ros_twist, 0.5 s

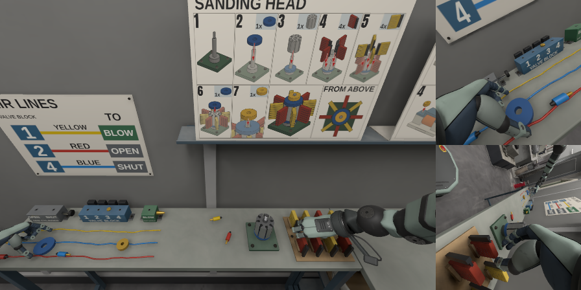R 470 -273 83, 42 0 -91, 0 100 1, 25, tips 12 20 104, 20 57 106, 5 58 105, -9 33 56. L 473 589 31, 1 -41 -91, -100 1 -1, 50, tips 12 3 105, 13 -82 106, 5 -36 62, -8 -33 55. Base. Head 0 35. Camera 142 1 654, 82 0 -57, 0 -100 0

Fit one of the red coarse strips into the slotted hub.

right_twist: {linear: {x: 0.002, y: 0.000, z: -0.019}, angular: {x: 0.00, y: 0.00, z: 0.00}}
right_gripper: {position: 0.025}
right_thumb: {thumb_x: 0.000, thumb_y: 0.000, thumb_z: 0.000}
right_index: {index_x: 0.000, index_y: 0.000, index_z: 0.000}
right_middle: {middle_x: 0.000, middle_y: 0.000, middle_z: 0.000}
right_ring: {ring_x: 0.000, ring_y: 0.000, ring_z: 0.000}
left_twist: {linear: {x: 0.000, y: -0.002, z: 0.000}, angular: {x: 0.00, y: 0.00, z: 0.00}}
left_gripper: {position: 0.050}
left_thumb: {thumb_x: 0.000, thumb_y: 0.000, thumb_z: 0.000}
left_index: {index_x: 0.000, index_y: 0.000, index_z: 0.000}
left_middle: {middle_x: 0.000, middle_y: 0.000, middle_z: 0.000}
left_ring: {ring_x: 0.000, ring_y: 0.000, ring_z: 0.000}
cmd_vel: {linear: {x: 0.000, y: 0.000}, angular: {z: 0.000}}
head: {pan: 0.00, tilt: 0.00}
